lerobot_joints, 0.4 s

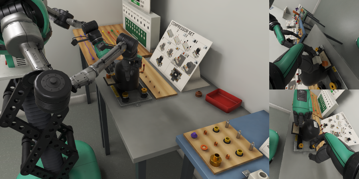R joints 17 61 -22 119 79 -66 -27, 400 -201 986, 0 0 -100, 48 88 0, 34, tips 15 22 124, 24 71 125, 6 71 125, -10 40 66, -21 39 59. L joints 46 36 -71 123 44 -59 -17, 348 -44 950, 34 1 -94, -1 100 1, 25, tips 15 -25 124, 24 -64 126, 6 -66 125, -10 -42 56, -22 -42 51. Torso joints 357. Base. Camera 109 -1034 1485, 30 78 -55, 93 -36 -1
{"right_j1.pos": 16.8, "right_j2.pos": 61.4, "right_j3.pos": -22.1, "right_j4.pos": 119.3, "right_j5.pos": 79.3, "right_j6.pos": -65.5, "right_j7.pos": -26.9, "right_grip.pos": 35, "right_thumb_x.pos": 15.3, "right_thumb_y.pos": 22.2, "right_thumb_z.pos": 124.1, "right_index_x.pos": 24.2, "right_index_y.pos": 70.7, "right_index_z.pos": 125.1, "right_middle_x.pos": 6.3, "right_middle_y.pos": 71.0, "right_middle_z.pos": 125.1, "right_ring_x.pos": -9.6, "right_ring_y.pos": 40.0, "right_ring_z.pos": 66.0, "right_little_x.pos": -21.3, "right_little_y.pos": 38.9, "right_little_z.pos": 59.2, "left_j1.pos": 45.6, "left_j2.pos": 36.5, "left_j3.pos": -71.5, "left_j4.pos": 122.9, "left_j5.pos": 44.1, "left_j6.pos": -59.2, "left_j7.pos": -17.0, "left_grip.pos": 26, "left_thumb_x.pos": 15.1, "left_thumb_y.pos": -24.7, "left_thumb_z.pos": 124.2, "left_index_x.pos": 24.2, "left_index_y.pos": -64.0, "left_index_z.pos": 125.7, "left_middle_x.pos": 6.1, "left_middle_y.pos": -65.9, "left_middle_z.pos": 125.1, "left_ring_x.pos": -10.3, "left_ring_y.pos": -42.0, "left_ring_z.pos": 56.1, "left_little_x.pos": -21.9, "left_little_y.pos": -41.8, "left_little_z.pos": 50.8, "t1.pos": 356.7, "forward.pos": 0.0, "left.pos": 0.0, "turn_left.pos": 0.0}

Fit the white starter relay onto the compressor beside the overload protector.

{"right_j1.pos": 16.7, "right_j2.pos": 61.3, "right_j3.pos": -22.1, "right_j4.pos": 119.3, "right_j5.pos": 79.4, "right_j6.pos": -65.5, "right_j7.pos": -26.9, "right_grip.pos": 35, "right_thumb_x.pos": 15.1, "right_thumb_y.pos": 22.2, "right_thumb_z.pos": 124.0, "right_index_x.pos": 24.2, "right_index_y.pos": 70.8, "right_index_z.pos": 125.1, "right_middle_x.pos": 6.3, "right_middle_y.pos": 71.0, "right_middle_z.pos": 125.0, "right_ring_x.pos": -9.6, "right_ring_y.pos": 40.0, "right_ring_z.pos": 66.1, "right_little_x.pos": -21.1, "right_little_y.pos": 38.9, "right_little_z.pos": 59.2, "left_j1.pos": 44.9, "left_j2.pos": 32.7, "left_j3.pos": -72.9, "left_j4.pos": 121.0, "left_j5.pos": 40.7, "left_j6.pos": -59.4, "left_j7.pos": -15.6, "left_grip.pos": 11, "left_thumb_x.pos": 16.1, "left_thumb_y.pos": -39.7, "left_thumb_z.pos": 120.5, "left_index_x.pos": 22.7, "left_index_y.pos": -54.6, "left_index_z.pos": 123.0, "left_middle_x.pos": 6.3, "left_middle_y.pos": -59.4, "left_middle_z.pos": 122.2, "left_ring_x.pos": -10.5, "left_ring_y.pos": -42.3, "left_ring_z.pos": 56.0, "left_little_x.pos": -21.5, "left_little_y.pos": -41.8, "left_little_z.pos": 50.7, "t1.pos": 356.7, "forward.pos": 0.1, "left.pos": 0.0, "turn_left.pos": 0.0}
